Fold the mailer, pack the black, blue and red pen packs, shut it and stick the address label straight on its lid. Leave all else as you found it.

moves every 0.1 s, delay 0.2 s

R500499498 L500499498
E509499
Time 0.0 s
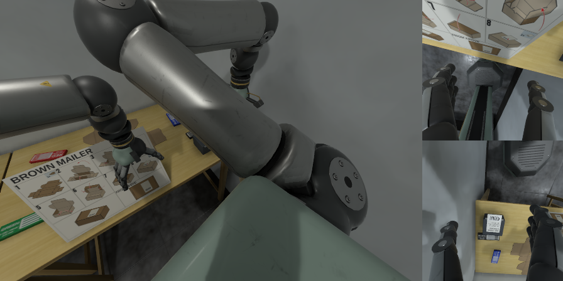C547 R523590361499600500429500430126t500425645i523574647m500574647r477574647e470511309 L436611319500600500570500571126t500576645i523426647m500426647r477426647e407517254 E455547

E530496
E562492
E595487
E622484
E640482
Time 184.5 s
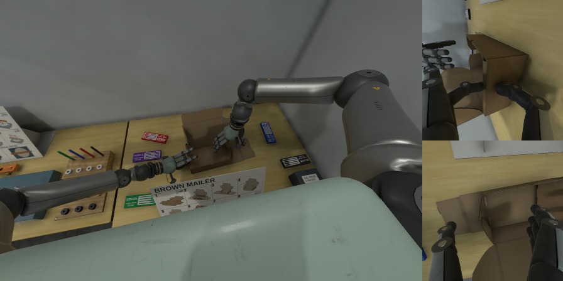C558 R523656341491599495403490479126t500423644i523574646m500573646r477572646e596562326 L469674327581542541459590489018t500514627i523404635m500479631r477405636e371591259 E488558

Rt500501501i500497501m500498501r500498501
Rt500501500i500499500m500501500r500499500
Rt500501500m500501500r500500499
Rr500501500
Ri500504499r500505499
Rt500499500i500511496r500511496
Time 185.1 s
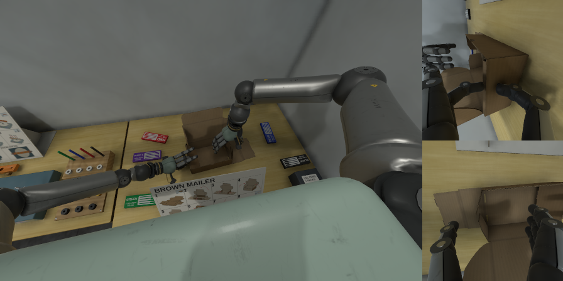C558 R522656342492600497404491474126t500427645i523571647m500572647r477571646e594560327 L469675327581542541459590489018t500514627i523404635m500479631r477405636e371591259 E488558

Rt500498500i500522490m500501500r500521490
Rt500498500i500520489m500502500r500520489
Ri500518488r500518488
Ri500512491r500512491
hold
Ri500504497r500504497
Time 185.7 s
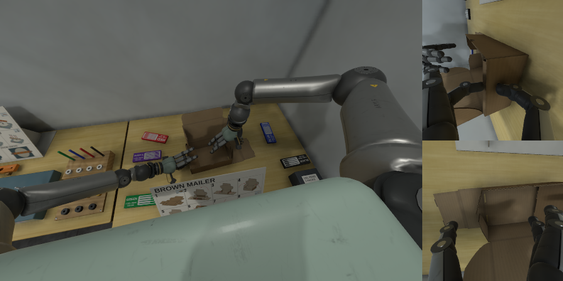C558 R522656342492600497404491474126t500425645i523594636m500574647r477594635e594560327 L469675327581542541459590489018t500514627i523404635m500479631r477405636e371591259 E488558

Rt500501500m500499500
R497502498501500499500t500502501m500497501
R493504497501500498500t500507503i500498501m500488504r500498501
R491506496501500497500t500502500i500499500m500499500r500499500
R491506497501500497500t500503499i500501499m500499498r500501499
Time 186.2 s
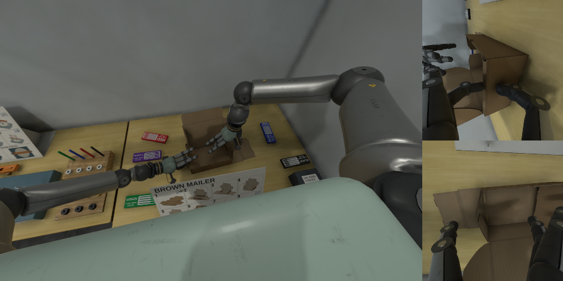C558 R521656341493600498404493474126t500426645i523603629m500572647r477603629e593561328 L469675327581542541459590489018t500514627i523404635m500479631r477405636e371591259 E488558

R491506497501500497500m500501497
R491507497501500497500t500502499m500498499e481500507
R492508497501500497500t500503500m500496500e480498507
R492509497t500504500m500495500e483502505
R492512497500500499500t500504500m500495500e486507503
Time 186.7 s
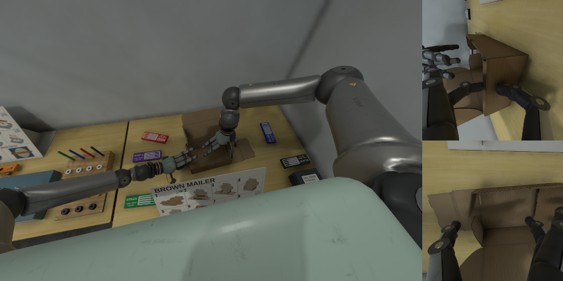C558 R517660340498600499404498474120t500430645i523603629m500568647r477603629e584562331 L469675327581542541459590489018t500514627i523404635m500479631r477405636e371591259 E488558

R493514497t500504500m500496500e490511501
R493515497t500506500m500496500e490510501
R494515497t500503500m500496500e492511500
R495515498t500505500m500496500e493510500
R497516499t500507499m500495500
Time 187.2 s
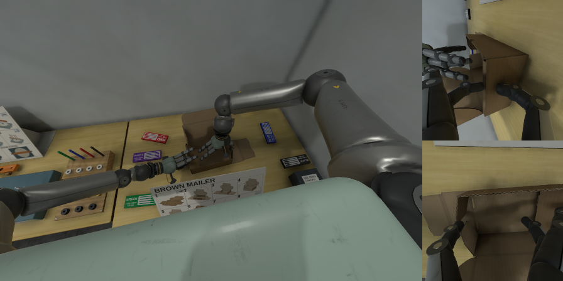C558 R512667339500600500404500474105t500437646i523603629m500560647r477603629e577565333 L469675327581542541459590489018t500514627i523404635m500479631r477405636e371591259 E488558

R498517499t500509499m500495500
R498516499t500507499m500495500
R498516498t500506500m500495500
R498515499t500505500m500495500
R498513499t500506500m500495500
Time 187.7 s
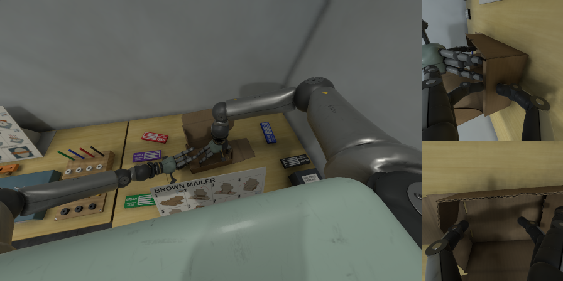C558 R510676338500600500404500473089t500447645i523603629m500553647r477603629e574571332 L469674327581542541459590489018t500514627i523404635m500479631r477405636e371591259 E488558

R497512498t500501500m500495500
R496510498t500503500m500495500
R495508498m500495499
R494506498t500506498m500495497 L500505498
R493503498t500504499m500495494 L500504498
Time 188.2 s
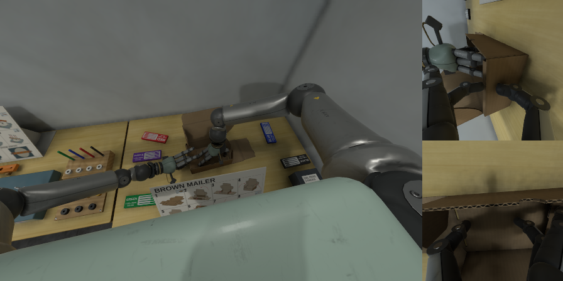C558 R508683338501600500404501473077t500451645i523603629m500546647r477603629e571575332 L469674327581542541459590489018t500514627i523404635m500479631r477405636e371591259 E488558

R492501497t500506495m500495493 L500503498
R492501497t500505494m500496493 L500502497e501498503
R492500497t500504493m500496493 L500502497
R492499497t500504493m500496494 L500502497
R494499497t500503495 L500502497
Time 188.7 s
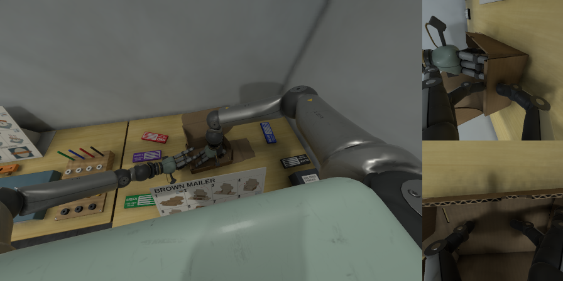C558 R504685336501600500404500474062t500458641i523603629m500538639r477602629e567577331 L469674326581542541458590489016t500515627i523404635m500480631r477405636e371590259 E488558

Rt500503496
Rt500502497m500499500
R501500499t500502503i500497502m500494499r500498502
Rt500505502i500494505m500490497r500494505 Li500498498
Rt500499500i500501499m500502500r500501499
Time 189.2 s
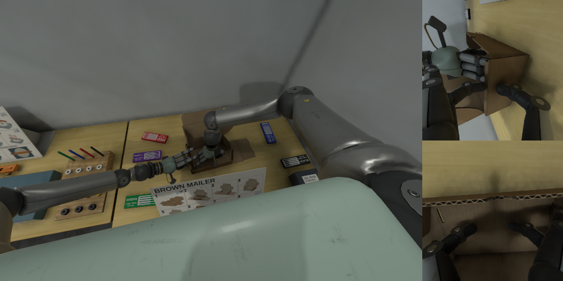C558 R502685336500600500404500474051t500464632i523602629m500533633r477602630e565578331 L469674326581543540458590489015t500515627i523404635m500482631r477405636e371590259 E488558

Rt500499497r500502498 Lr500497497
R502500499i500503497
Ri500503498r500504496
Rr500504496
Ri500501499 Li500496497
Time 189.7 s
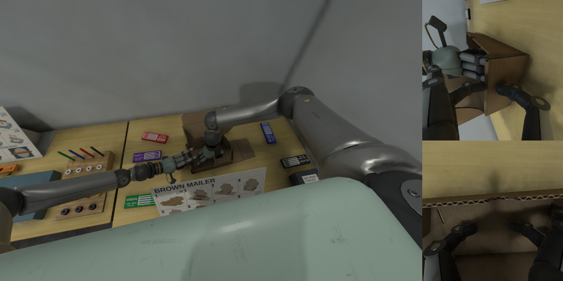C558 R502685336500600500404500474051t500465631i523601630m500533633r477601631e565578331 L469674326581543540458590489015t500515628i523406636m500482631r477407637e371590259 E488558

Ri500501499r500502498
Rr500501499
R499499499t500502498m500497498 Lr500496497
R496499499t500503499i500499501m500496499r500500501
R494499498t500507498i500495504m500489497r500498502
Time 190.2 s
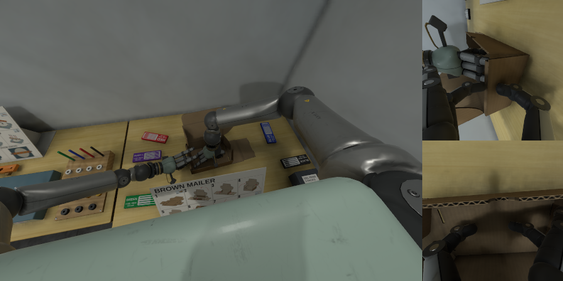C558 R502685336501600500404500474052t500465631i523602629m500534633r477602629e565578331 L469674326581543540458590489015t500515628i523403634m500482631r477407637e371590259 E488558

R493499497t500512496i500494505m500482494r500495504
R492499497t500513494i500494505m500482491r500494505
R492499497t500502500i500505496m500502501r500505496
R493499497t500497502i500507494m500509504 Li500501500
Ri500507495r500507495
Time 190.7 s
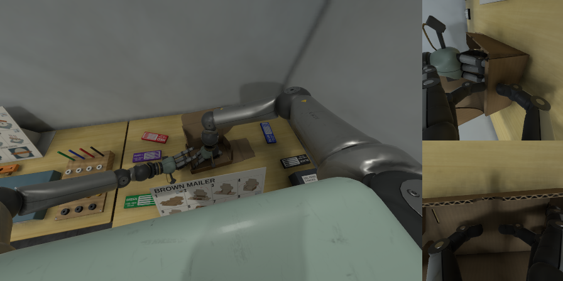C558 R499685335500600500404500473021t500477626i523594636m500515625r477594636e562578332 L469674326581543541458590489015t500515627i523402634m500482631r477404635e371590259 E488558

Ri500508493r500507494
Ri500508493 Li500503502
Ri500509492r500509492
Rt500502500i500510491m500499500r500510491 L501504498
R496500499500499501500i500512489 L501505498
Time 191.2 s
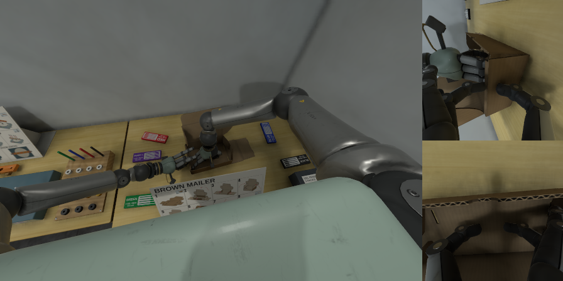C558 R498685335501600500404501474035t500472629i523597634m500525630r477597634e561578332 L469674326581543540458590489015t500515627i523405635m500482631r477404635e371590259 E488558

R496501499i500512489r500510491 L501507498499499501500
R496503498i500511489 L501509498
R496506498i500512489r500509491 L501510498
R495507498r500510490 L500511498i500499500r500498499
R494507498i500510489r500510490 L500511498
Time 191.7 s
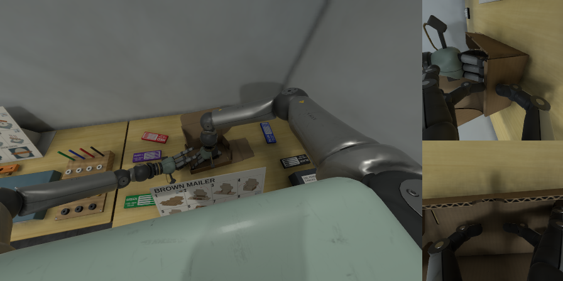C558 R498686335501600500404501473033t500474629i523601631m500525630r477601631e561579332 L468675326581543541458590488016t500514626i523407636m500480630r477404635e370590259 E488558

Ri500508492r500510490 Li500499499
Ri500508492r500509490 Li500498498r500500499
Rr500507492 Lr500501501
Ri500508491 Li500499499r500501501
Ri500507492r500508490
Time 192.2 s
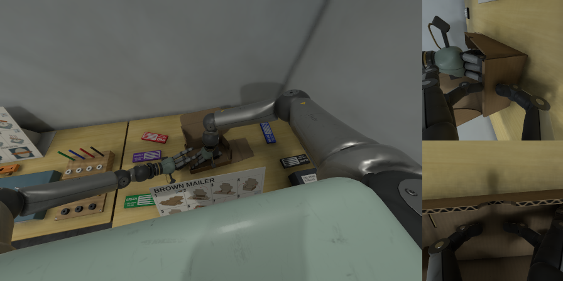C558 R499688336498600499404498473032t500474629i523604628m500524630r477604628e562580331 L468675327581543541458590489018t500514626i523405635m500478630r477403634e370591259 E488558

Rr500508491 Lr500500499
Ri500507492 Lr500500499
Ri500506493r500508491 Lr500501500
R497499498e492496502
R505496501i500506494r500507491
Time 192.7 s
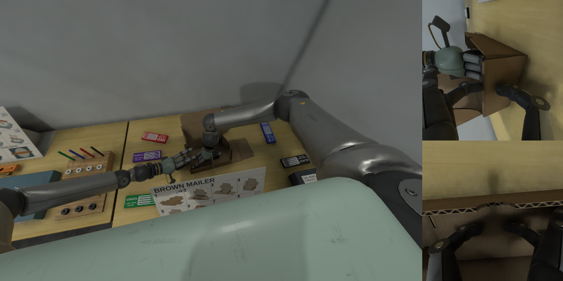C558 R499688336499600500404499473032t500474629i523603628m500524630r477603628e562580331 L468675327581543541458590489018t500514626i523404635m500478630r477404634e371591259 E488558

R511490503
R513483504i500503496r500504494
R511484503i500497503r500499500 Lr500499500
Ri500495505r500498502
hold
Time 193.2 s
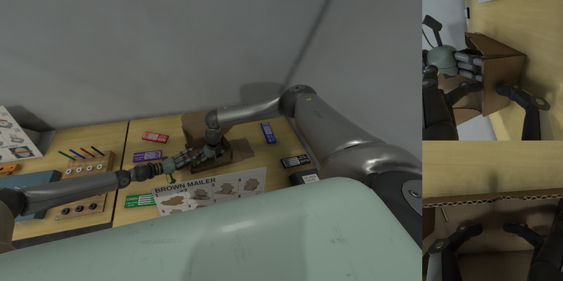C558 R503683337500600500404500473032t500474629i523607624m500524630r477606626e566577332 L469675326581542541459590489019t500514627i523404635m500477630r477405634e372591259 E488558

R501500499
Rr500501499
hold
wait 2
R501500501
hold
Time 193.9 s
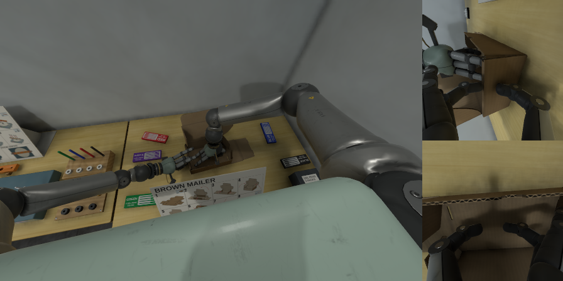C558 R504682337500600500404500473032t500474629i523603629m500524630r477602630e567575332 L469675326581542541458590489019t500515627i523404635m500477630r477404634e371591259 E488558

hold
hold
L501505497
L501501497
L500498498
L499497498
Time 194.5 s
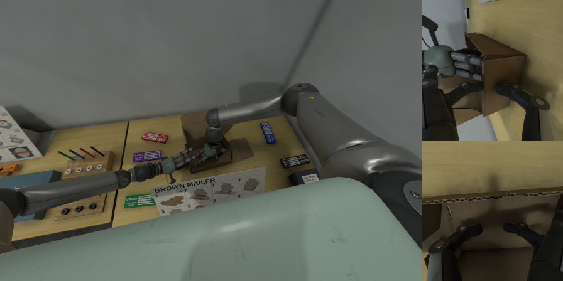C558 R504682337500600500404500473032t500474629i523603629m500524630r477602630e567575332 L469675326581543541458590488019t500515627i523404635m500478630r477404634e371590259 E488558

L499495498
L499494498500499500500r500501500
Lm500506497r500501501
Lt500498499i500502501m500507496r500502501
Lt500497499i500504503m500508496r500504503
